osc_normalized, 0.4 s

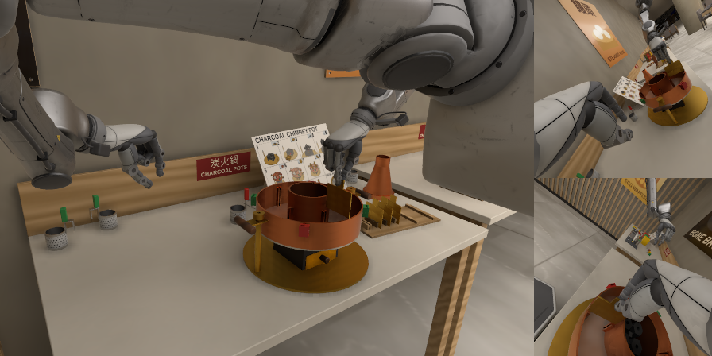R 443 -66 266, -1 9 -100, 3 100 9, 0, tips 17 43 133, 18 55 135, 7 48 68, -11 47 60. L 547 360 319, 18 -38 -91, -38 82 -42, 8, tips 16 -33 134, 17 -67 136, 7 -47 80, -11 -43 71. Base. Camera -161 586 577, 76 -55 -34, -57 -82 3

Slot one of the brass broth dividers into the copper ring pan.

[0.032, 0.004, -0.029, 0.033, 0.019, -0.014, 1.00, 0.000, 0.000, 0.000, 0.000, 0.000, 0.000, 0.000, 0.000, 0.000, 0.000, 0.000, 0.000, 0.000, 0.000, 0.000, 0.000, 0.000, 0.000, 0.85, 0.000, 0.000, 0.000, 0.000, 0.000, 0.000, 0.000, 0.000, 0.000, 0.000, 0.000, 0.000, 0.000, 0.000, 0.000]
